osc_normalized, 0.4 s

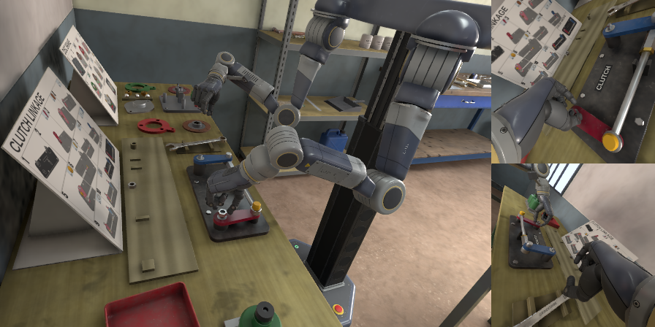R 470 -203 129, 28 38 -88, 52 71 47, 16, tips 17 25 106, 17 69 108, 7 43 74, -10 40 66, -21 39 60. L 519 166 50, 0 1 -100, -80 60 0, 12, tips 15 -27 124, 16 -64 125, 6 -43 74, -10 -40 66, -21 -39 60. Base. Camera 741 694 527, -38 -77 -51, -92 36 15

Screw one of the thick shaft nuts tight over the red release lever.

[0.001, 0.000, 0.000, 0.000, 0.000, 0.000, 0.66, 0.000, 0.000, 0.000, 0.000, 0.000, 0.000, 0.000, 0.000, 0.000, 0.000, 0.000, 0.000, 0.000, 0.000, 0.000, 0.103, 0.092, -0.002, 0.000, 0.000, 0.000, 0.73, 0.000, 0.000, 0.000, 0.000, 0.000, 0.000, 0.000, 0.000, 0.000, 0.000, 0.000, 0.000, 0.000, 0.000, 0.000, 0.000, 0.000, 0.000]
